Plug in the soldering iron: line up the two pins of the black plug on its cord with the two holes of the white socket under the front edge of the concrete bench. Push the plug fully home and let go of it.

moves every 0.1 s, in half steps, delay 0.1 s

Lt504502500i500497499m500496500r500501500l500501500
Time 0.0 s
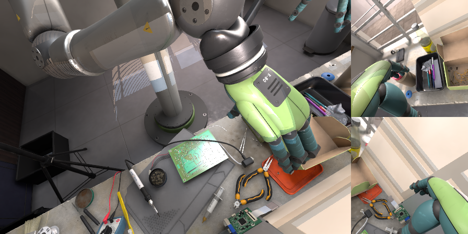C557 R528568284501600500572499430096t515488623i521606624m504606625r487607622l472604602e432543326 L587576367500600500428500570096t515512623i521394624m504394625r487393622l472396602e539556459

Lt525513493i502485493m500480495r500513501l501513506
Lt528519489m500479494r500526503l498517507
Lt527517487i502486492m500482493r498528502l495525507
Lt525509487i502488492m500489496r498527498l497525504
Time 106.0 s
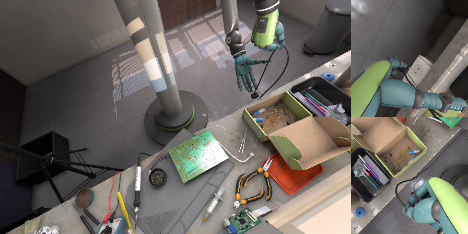C557 R576596374571567520452568444000t516543624i517552626m507545563r490543556l478542551e485519342 L568649385519502402478403494096t586515598i522382618m504347602r486380617l454391596e539555476

hold
hold
hold
hold
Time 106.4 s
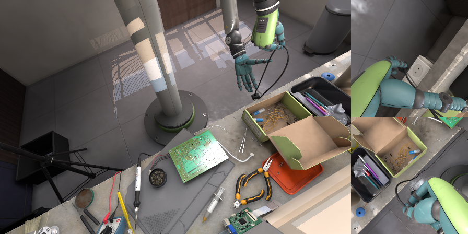C557 R576596374571567520452568444000t516543624i517552626m507545563r490543556l478542551e485519342 L568649385519502402478403494096t586515598i522382618m504347602r486380617l454391596e539555476

hold
hold
hold
hold
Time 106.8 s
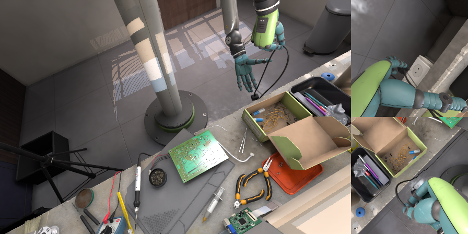C557 R576596374571567520452568444000t516543624i517552626m507545563r490543556l478542551e485519342 L568649385519502402478403494096t586515598i522382618m504347602r486380617l454391596e539555476

hold
hold
hold
hold
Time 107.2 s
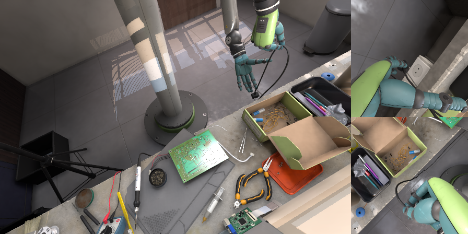C557 R576596374571567520452568444000t516543624i517552626m507545563r490543556l478542551e485519342 L568649385519502402478403494096t586515598i522382618m504347602r486380617l454391596e539555476

hold
hold
hold
hold
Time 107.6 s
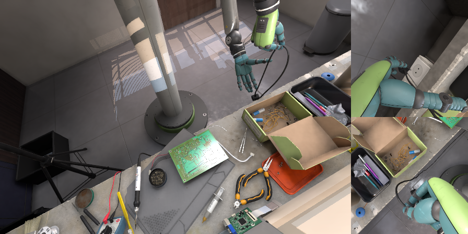C557 R576596374571567520452568444000t516543624i517552626m507545563r490543556l478542551e485519342 L568649385519502402478403494096t586515598i522382618m504347602r486380617l454391596e539555476

hold
hold
hold
hold
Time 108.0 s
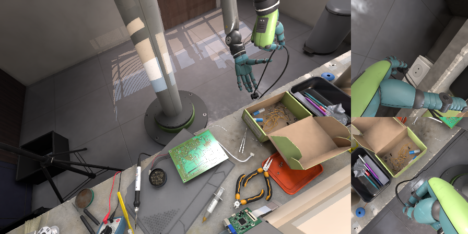C557 R576596374571567520452568444000t516543624i517552626m507545563r490543556l478542551e485519342 L568649385519502402478403494096t586515598i522382618m504347602r486380617l454391596e539555476

hold
hold
hold
hold
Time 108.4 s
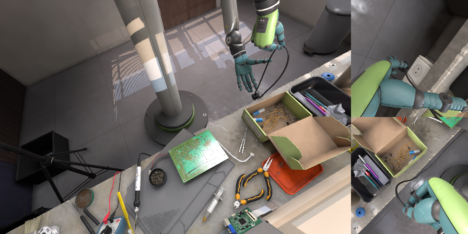C557 R576596374571567520452568444000t516543624i517552626m507545563r490543556l478542551e485519342 L568649385519502402478403494096t586515598i522382618m504347602r486380617l454391596e539555476

hold
hold
hold
hold
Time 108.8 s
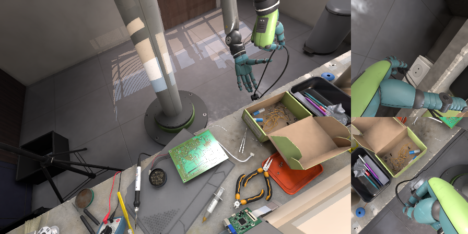C557 R576596374571567520452568444000t516543624i517552626m507545563r490543556l478542551e485519342 L568649385519502402478403494096t586515598i522382618m504347602r486380617l454391596e539555476

hold
hold
hold
hold
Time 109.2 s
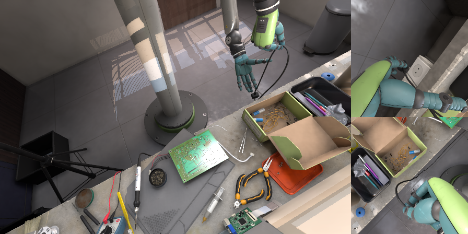C557 R576596374571567520452568444000t516543624i517552626m507545563r490543556l478542551e485519342 L568649385519502402478403494096t586515598i522382618m504347602r486380617l454391596e539555476

hold
hold
hold
hold
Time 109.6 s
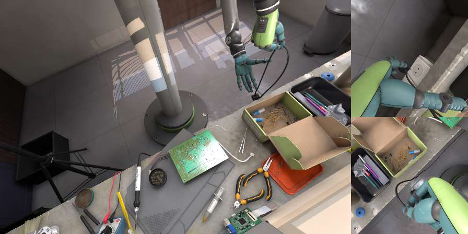C557 R576596374571567520452568444000t516543624i517552626m507545563r490543556l478542551e485519342 L568649385519502402478403494096t586515598i522382618m504347602r486380617l454391596e539555476

hold
hold
hold
hold
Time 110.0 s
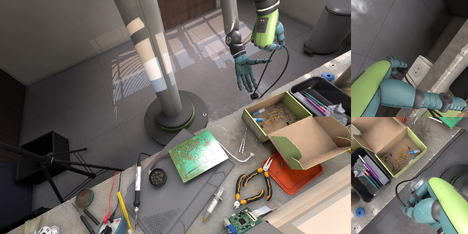C557 R576596374571567520452568444000t516543624i517552626m507545563r490543556l478542551e485519342 L568649385519502402478403494096t586515598i522382618m504347602r486380617l454391596e539555476

hold
hold
hold
hold
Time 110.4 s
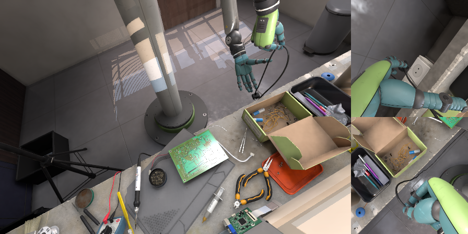C557 R576596374571567520452568444000t516543624i517552626m507545563r490543556l478542551e485519342 L568649385519502402478403494096t586515598i522382618m504347602r486380617l454391596e539555476

hold
hold
hold
hold
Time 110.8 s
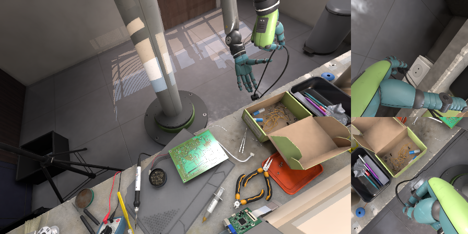C557 R576596374571567520452568444000t516543624i517552626m507545563r490543556l478542551e485519342 L568649385519502402478403494096t586515598i522382618m504347602r486380617l454391596e539555476

hold
hold
L502502488502502501500
L505502478504504501500
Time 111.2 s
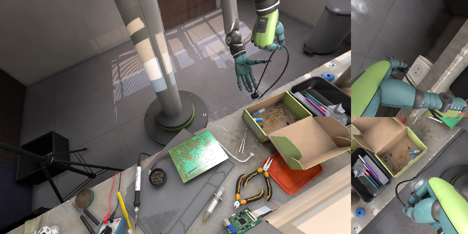C557 R576596374571567520452568444000t516543624i517552626m507545563r490543556l478542551e485519342 L568649385519502402478403494096t586515598i522382618m504347602r486380617l454391596e539555476

L504500472506506502500
L505500474506506502500
L506502477504504501500
L503502480
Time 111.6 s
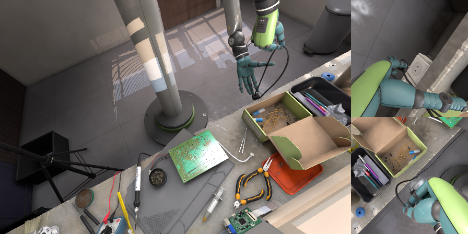C557 R576596374571567520452568444000t516543624i517552626m507545563r490543556l478542551e485519342 L568649380516505401479403491096t586515598i522382618m504347602r486380617l454391596e540555472

L501502483
L502500484
L503500487
L503500490
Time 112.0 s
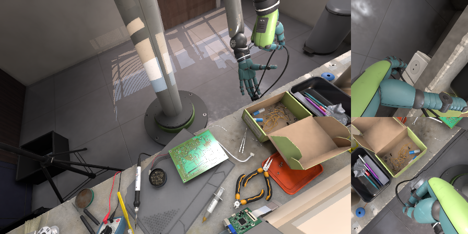C557 R576596374571567520452568444000t516543624i517552626m507545563r490543556l478542551e485519342 L569649376514507401479403490096t586515598i522382618m504347602r486380617l454391596e541555468

L500502490
L501502493
L501502496
L501504498
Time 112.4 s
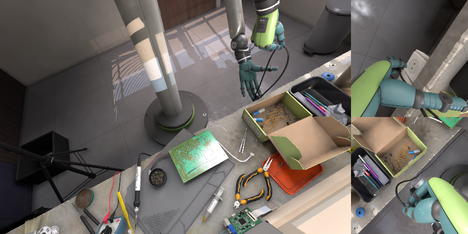C557 R576596374571567520452568444000t516543624i517552626m507545563r490543556l478542551e485519342 L570650373514507401479403490096t586515598i522382618m504347602r486380617l454391596e541555466

L500506497
L501508498
L501508498
L499510502i500499500
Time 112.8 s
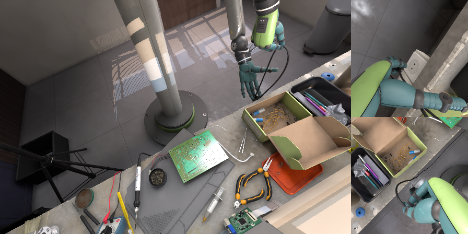C557 R576596374571567520452568444000t516543624i517552626m507545563r490543556l478542551e485519342 L570651373514507401479403490096t586515598i522382618m504347602r486381617l454391596e541555464

L499510502i500502501r499498499
L499512502i500503502r498496498
L500512500r498492497
L499510502r497490495
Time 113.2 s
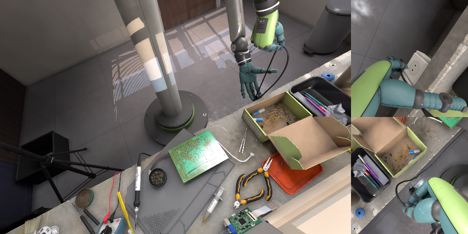C557 R576597374571568520452567444000t516543624i517552626m507545563r490543556l478542551e485519342 L570652373514507401479403490096t586514598i522386620m504347602r487384618l454391596e541555461

Li500495497r500498499
Li500487493r501503501
Li501481488r502505502
Li500483489
